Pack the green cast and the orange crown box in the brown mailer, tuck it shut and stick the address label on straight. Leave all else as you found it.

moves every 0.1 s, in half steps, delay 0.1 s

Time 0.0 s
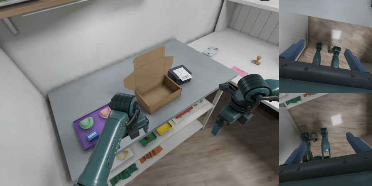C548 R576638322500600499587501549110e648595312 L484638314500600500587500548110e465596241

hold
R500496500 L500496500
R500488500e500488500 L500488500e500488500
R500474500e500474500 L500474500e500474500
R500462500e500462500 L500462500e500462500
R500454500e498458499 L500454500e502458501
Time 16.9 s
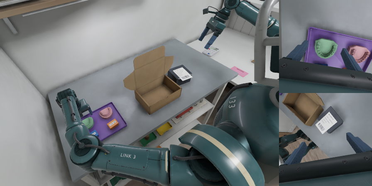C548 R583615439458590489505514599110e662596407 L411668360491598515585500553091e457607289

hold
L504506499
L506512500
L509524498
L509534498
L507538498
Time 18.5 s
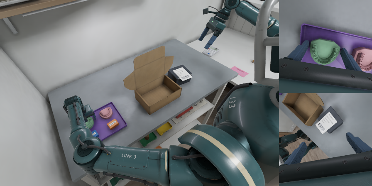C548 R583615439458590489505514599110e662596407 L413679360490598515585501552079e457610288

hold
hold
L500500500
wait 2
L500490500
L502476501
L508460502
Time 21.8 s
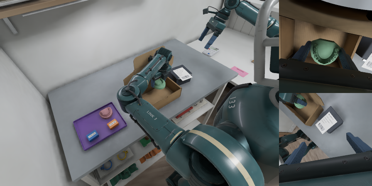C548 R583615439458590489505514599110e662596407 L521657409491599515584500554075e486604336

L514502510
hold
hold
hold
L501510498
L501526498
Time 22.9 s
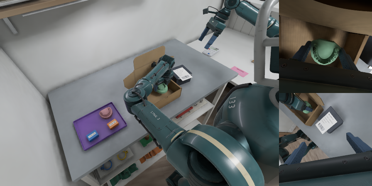C548 R583615439458590489505514599110e662596407 L523672410490598515584500554075e490611337

L501536498
L500522500
L500514500
L500506500
hold
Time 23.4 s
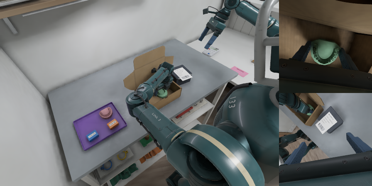C548 R583615439458590489505514599110e662596407 L523679410490598515584500554075e491614337

hold
L500502500498500499513
hold
hold
hold
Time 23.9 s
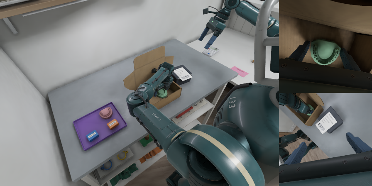C548 R583615439458590489505514599110e662596407 L523680410490599514584501554088e491615337

L500492500
L500476500
L500450500
L500424500
L493412496
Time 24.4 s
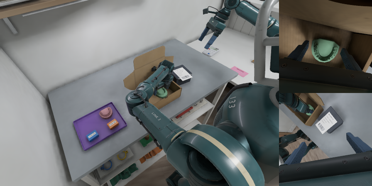C548 R583615439458590489505514599110e662596407 L523672410490599514584501554088e490610337

L479418485e474456490
L459440469499498498500e457464475
L437466452495496496500
L420488441495496496500
L413498434495496496500
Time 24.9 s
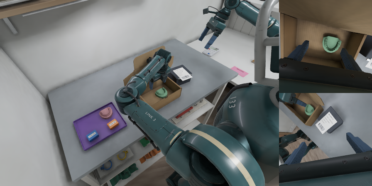C548 R583615439458590489505514599110e662596407 L513657403491599512583500555088e477603328

L410502431493496496500
L410502431493496496500e444498423
L410502431493496496500e449494420
L410502431495494496500e455496420
L410502431495494496500e461498420
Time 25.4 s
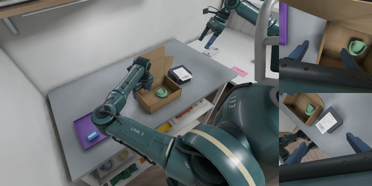C548 R583615439458590489505514599110e662596407 L487657383495600507581500559088e463603308

L410502431493496496500e468496424
L410506431493496496500
L412512432495496496500
L416520433495496496500
L420532432495496496500
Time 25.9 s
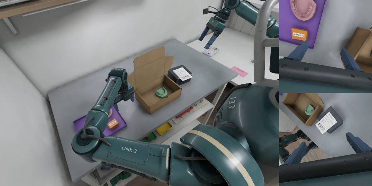C548 R583615439458590489505514599110e662596407 L465659367498600503579500561088e456604289

L430540441
L445546452496498499500
L465542471
L483536487
L495522494
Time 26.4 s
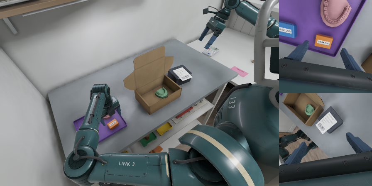C548 R583615439458590489505514599110e662596407 L451669355500600500578500563088e456607280

L500510500
L500502500
hold
hold
L500504500
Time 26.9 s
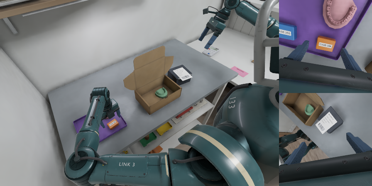C548 R583615439458590489505514599110e662596407 L451671355500600500578500563088e456608280

L502510501e500496500
L502520501
L501526502
L502530501
L500526500
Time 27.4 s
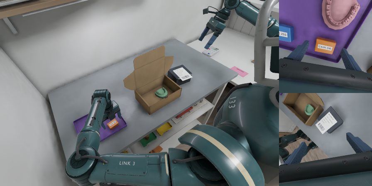C548 R583615439458590489505514599110e662596407 L451677355500600499578500563088e456609281

L500520500
L500512500
L500506500
hold
hold
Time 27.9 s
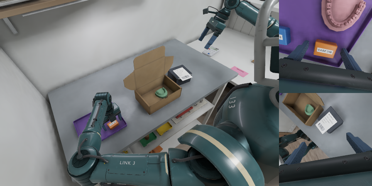C548 R583615439458590489505514599110e662596407 L451680355500600500578500563088e456610281

L500500500500500500460
L500500500500500500460
L500500500500500500460
hold
hold
hold
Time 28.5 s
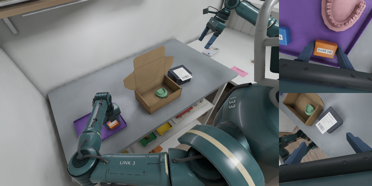C548 R583615439458590489505514599110e662596407 L451680355500600500578500563054e456610281

hold
hold
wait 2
R500500500500500500460 L500490500
R500500500500500500460 L502476501
R500500500500500500460 L503456503
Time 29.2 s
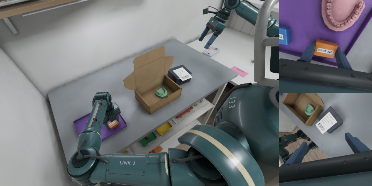C548 R583615439458590489505514599095e662596407 L451677355500600500578500563054e456609281

R500500500500500500460 L507440506500502500500
R500500500500500500460 L514426515500504500500
R500500500500500500460 L526424524501506498500
R500500500500500500460 L545436537501508498500e501474532
R500500500500500500467 L559454547500508500500
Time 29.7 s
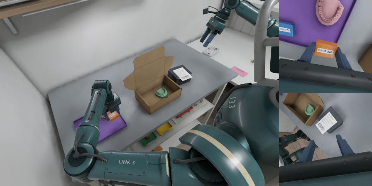C548 R583615439458590489505514599050e662596407 L457660360500600500580499559054e456604284

L575474556500506500500
L582490560500504500500
L588498562500504500500
L590498562
L588498562500502500500e530500576
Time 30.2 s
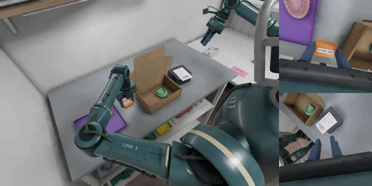C548 R583615439458590489505514599026e662596407 L478656375500600500583500556054e460604301

L588498562501504498500e534498575
L586498561e538496574
L583500558502502501500
L574504551
L563506542
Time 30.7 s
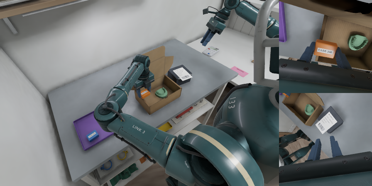C548 R583615439458590489505514599026e662596407 L501656390500600500584500554054e470603320

L545506530
L528504519
L512502508
hold
hold
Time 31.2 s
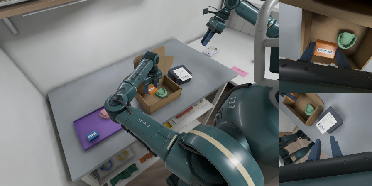C548 R583615439458590489505514599026e662596407 L507657395500600501584499554054e475604326

L500500500
hold
L500506500
L500518500
L502538501
L502558501498502499500
L502570501
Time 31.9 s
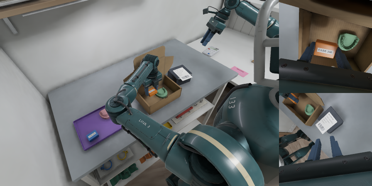C548 R583615439458590489505514599026e662596407 L508665395500600500584500554054e476608326

L502570501e508530500
L502558499e506522500
L501546498e506518502
L500532500
L500520500
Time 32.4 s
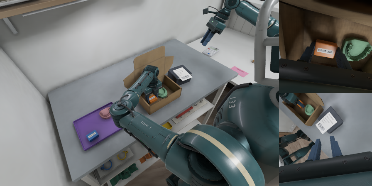C548 R583615439458590489505514599026e662596407 L508679395500600500584500554054e477614326

L500508500
hold
hold
R485504500501492504500 L500502500500500500512
R466510500502484509500 L500500500
R441518501502474513500 L500488500
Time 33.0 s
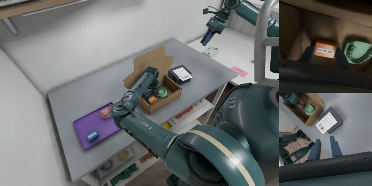C548 R581616439457589488501514599026e660597407 L508680395500600500584500554061e477615326

R423524500505464518500 L500470500
R409528498506456523500 L499442502
R404530499505454525500 L498418499
R407536504506458523500 L495406496500506500500
R414544508504462520500 L488408492502514499500e482450490
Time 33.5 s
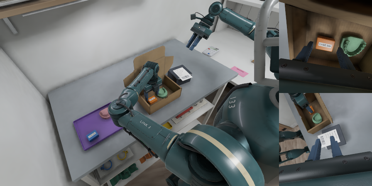C548 R560622440448582474465507593026e642603413 L508666394500600500585500553066e475608326

R433548513504470516500 L477420485507526498500
R453548517503480511500 L466432475511538499500
R473534515502490507500 L459438469511546497500
R485520508501496502500 L455442468511550497500
L455446468514550496500
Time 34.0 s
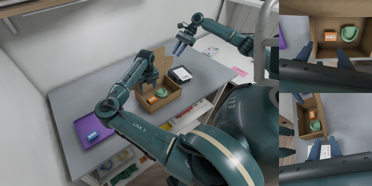C548 R546633443446576465446500584026e629607413 L500647389503600508597495525066e466599315

L455446468514552496500
L455446468513552498500
L456446472513552498500
L455450484513550498500
L452452498514550496500
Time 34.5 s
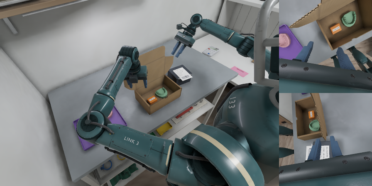C548 R546633443446577465446500584026e629607413 L488633381512598517597492477066e459597301

L454458513513552498500e499484496
Re502494501 L453462526513552498500
L455466532513552498500
L456474535513550498500
L463496539513548498500
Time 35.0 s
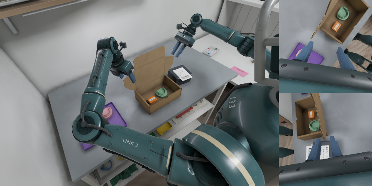C548 R546633444446577465446500584026e629606414 L476622386524595520576494435066e461593304

L471518541513542498500
L483532535511532499500
L492530527506520502500
L496518513504510501500
L498506506502502501500
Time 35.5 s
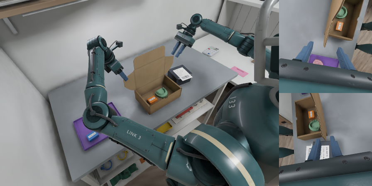C548 R546633443446577465446500584026e629607414 L471627395531593519554499416066e465596312

hold
hold
R497506497500500500497 L504506501500500500460
R492514493 L506514502500500500460
R484524489 L510526501500500500460
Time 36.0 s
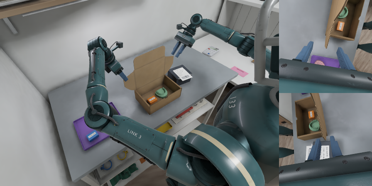C548 R546634443446577465446500584023e629607413 L471628395532593520554500416060e464597312

R479530485 L512536502500500500468
R476534482 L515540505
R476534482 L515540505
R481526486 L511530503
R488518490 L506520502
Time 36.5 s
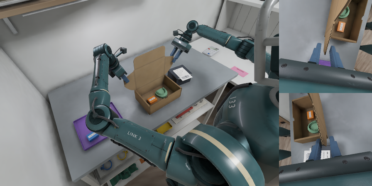C548 R540642439446577465446500584023e627611413 L475637396532593520554500416024e464602311

R495508496 L504510501
hold
hold
hold
R500500500500500500477 L500498500500500500476
hold
